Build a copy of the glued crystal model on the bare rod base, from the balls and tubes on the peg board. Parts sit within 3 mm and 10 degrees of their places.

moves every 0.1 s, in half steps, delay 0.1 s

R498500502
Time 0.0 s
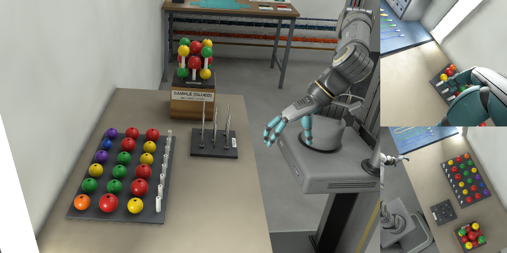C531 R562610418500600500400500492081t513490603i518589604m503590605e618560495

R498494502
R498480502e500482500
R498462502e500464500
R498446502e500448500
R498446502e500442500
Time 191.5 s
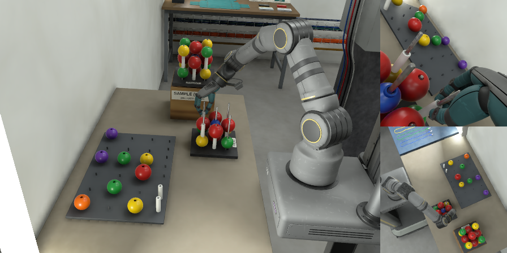C531 R520656532497600494404495471005t513530605i517551605m504543605e573568486

R498498501t500503499
R498494501t500501500i500499500
R498492501t500499500i500501500
R500490500t500499500i500502500m500502500
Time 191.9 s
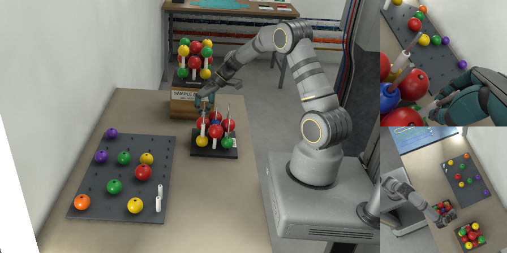C531 R519656532497600494404495471006t513529605i517552605m504543605e573568486

R499482498t500498500i500502500m500503500
R499472498t500498500i500503500m500504500
R499446498t500496500i500505500m500507500
R499422498i500503500m500508500
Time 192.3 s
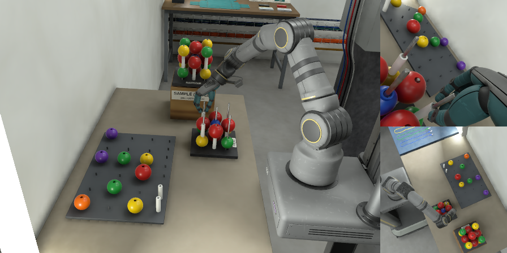C531 R519653532497600495404495471011t513527605i517554605m504546605e574567485

R493404495499502498500i501500500
R484400487499506496500i500499500m500505500
R462406467501514492500t500497499i500501500m500505500
R440414443501520486500i500501500
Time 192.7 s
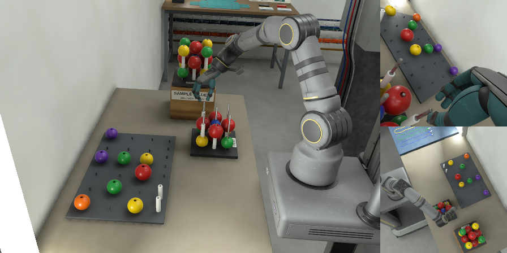C531 R518640531497600494404496472018t513524605i518556605m504554605e575564481

R422428414502528483500
R411444392502534483500t500499500m500501501
R413466375502538483500
R415482365500540484500
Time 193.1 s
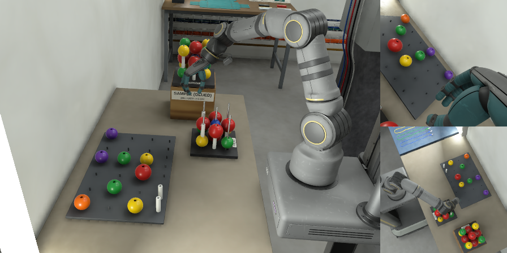C531 R508629519505600495401504486023t513521604i518557605m504557605e575558471

R425500362500542487500
R432512361500542490500
R445524367502542493500
R453530373502540496500
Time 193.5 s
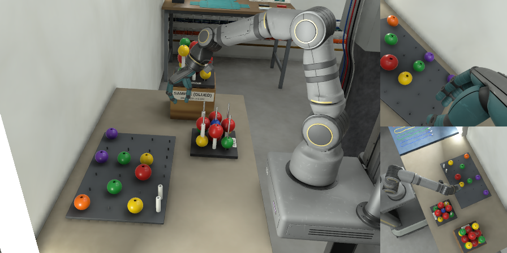C531 R497629499511599494401511507023t513521604i518557605m504557606e577554460

R461534384502538499500
R466536393501536502500
R474538402501532502500
R477538410503530503500
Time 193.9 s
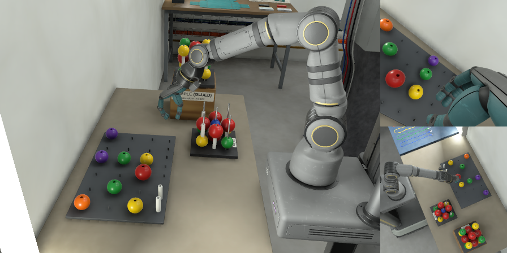C531 R491634482511599493404513526023t513521604i518557605m504557606e577553454

R481538417504526505500
R485538422504524505500
R486538426504524505500
R488538429504522505500
